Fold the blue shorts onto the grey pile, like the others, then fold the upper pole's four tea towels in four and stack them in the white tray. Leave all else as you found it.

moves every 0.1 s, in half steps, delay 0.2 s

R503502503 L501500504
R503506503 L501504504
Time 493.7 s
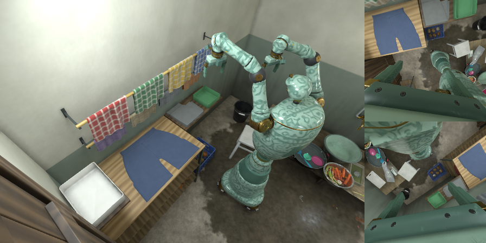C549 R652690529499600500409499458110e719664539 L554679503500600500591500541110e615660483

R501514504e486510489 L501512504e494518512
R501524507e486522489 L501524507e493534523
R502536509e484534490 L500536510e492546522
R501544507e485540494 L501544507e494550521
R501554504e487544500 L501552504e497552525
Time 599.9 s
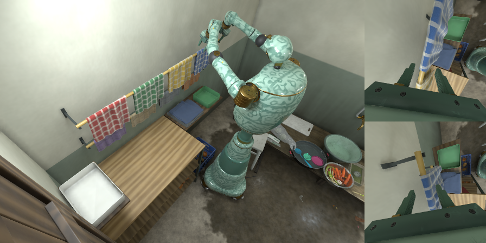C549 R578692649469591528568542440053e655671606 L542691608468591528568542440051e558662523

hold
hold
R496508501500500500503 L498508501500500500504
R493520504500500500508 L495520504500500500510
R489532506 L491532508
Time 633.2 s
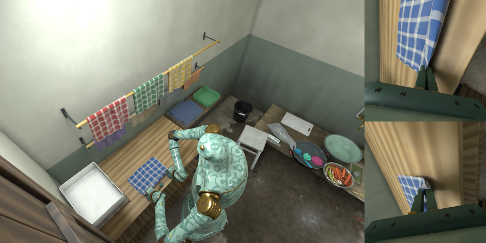C549 R483862427449573545555568451008e496794466 L446861385448573545555568452003e492801293

R511490491494498492500 L511490491495500494500
R516484487492500491500 L516486487492500491500e488476494
R519480485491500489500 L517478486490502490500
R517476486491498489504 L516474485490500488504
R511474491493496488500 L512476490494494487500
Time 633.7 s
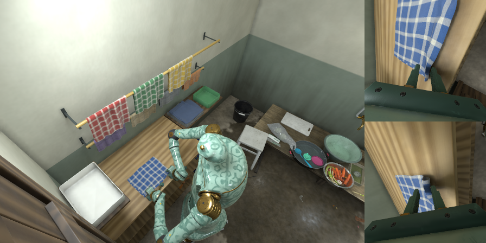C549 R486859424454579540560561448029e495792468 L449858382454579541559562448028e489796292

R505476496496492485503 L506476498499488486503
R498476501499488486500 L504478502500482484500
R497478505499486486500 L504478505500480484503
R492476509499486486500 L506480508500480484500
R488476510497486487504 L506480511503478485503
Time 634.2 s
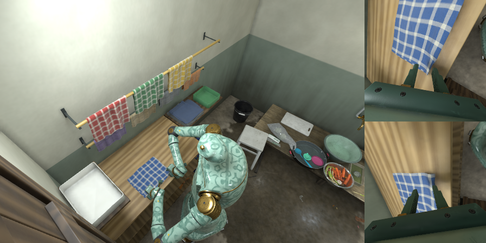C549 R487853423461586533571551452036e495787474 L452852381460585534573552455038e486793293

R483478514497486487500 L506480513503478485500
R480480519499486486500 L504482515501480486500
R481482518498490488500 L503486513501484489500
R484488513499492493500 L502490512501490492500
R492494506 L501496504501494494500
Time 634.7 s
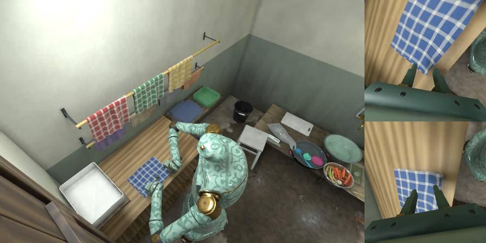C549 R482847427469591527582540460040e497783483 L453847385466589529586542471041e483791298

hold
hold
hold
R488496507500492497503 L502496506500494497503
R475492513501484492505 L504494512499486493505
R461490519500478487500 L505490519501478489500
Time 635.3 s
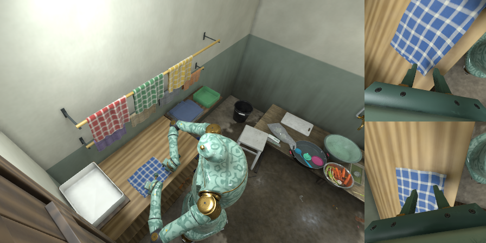C549 R481846428469591526584539463040e498783485 L453847385467590528588540474041e482791299

R454490519499470486500 L506490521501472486500
R450490520499468486500 L508490522501470486500
R451492519500468484504 L509490521500470484504
R451492516501466486500 L509492521500470484500
R452494514500466487500 L506494521500470484500
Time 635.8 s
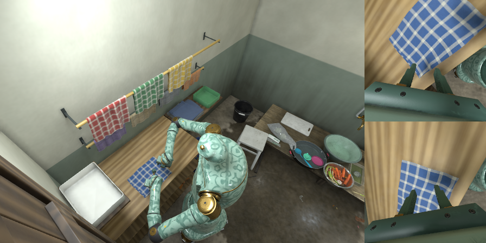C549 R469844434476595520595527485049e502781491 L454845391472593523595530496050e478791307

R455496511499466486500 L508496522501470486500
R456498510499466486504 L509498521501470486504
R455498505498466488500 L508500519500470487500
R457500504498466491500 L507500518498470488500
R457502501497466490500 L508500519497470490500
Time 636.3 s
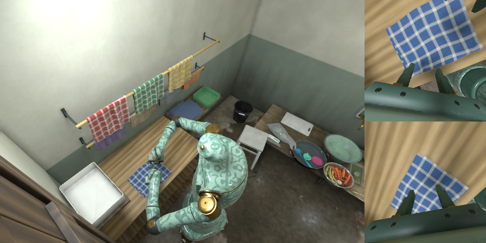C549 R456843437484598513598514515053e501781491 L456844396480596517596516524054e476790316

R458504499497466490503 L506502521498470491500
R456506497496466493500 L505504519498470491500
R458508496495464494500 L507504518498470491504
R459508494495464491500 L507504518500472490500
R460510492495466491503 L507506518498470488500
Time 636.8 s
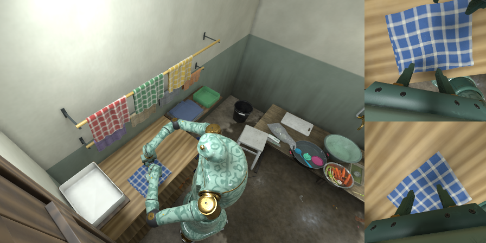C549 R443845437491599505587505548056e498782485 L458845402485598510585507553058e474789325

R459512487496466493500 L505508516497470490500
R460514486496466493500 L505510516498472491500
R470512488498474494500 L506508513499478493500
R481508492497482497500 L505506509499484496503
R492504496500490500500
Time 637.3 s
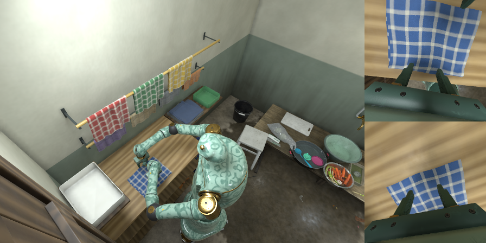C549 R434848435499600501571500571059e493784472 L459847406492599506570501571058e474789332

hold
R500498500 L501498502
hold
hold
hold
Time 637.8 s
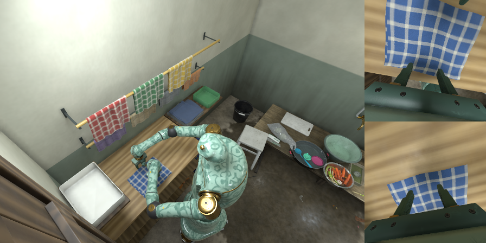C549 R432849434500600500566500575059e493784471 L459848407493600506566501575061e474789333

R503508497 L506506498
R507516496 L509516495
R509526495 L513526494499498498500
R509532495 L513532494
R507536496 L513536494500500497500
R506536498498500501500 L509536495500500497500
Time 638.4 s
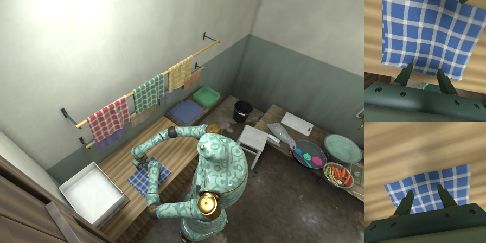C549 R433855433500600500566500575059e494787470 L462854406494600505566500575061e475792332

R503536497 L507538496499500498500
R503534497 L504536499499500498500
R502528499 L503528500499500498500
R500520500 L502518499
R502510499 L502508499
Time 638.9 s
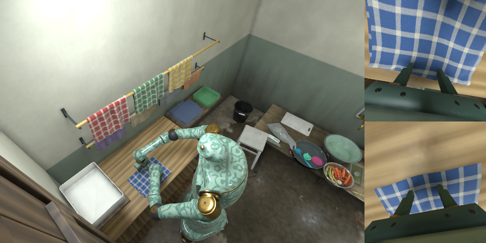C549 R434864433500600500566500575059e495792467 L463863405496600504566500575061e478797333

L502502499
hold
hold
R500500500 L500500500
R500502500 L500502500
R500504500 L500504500
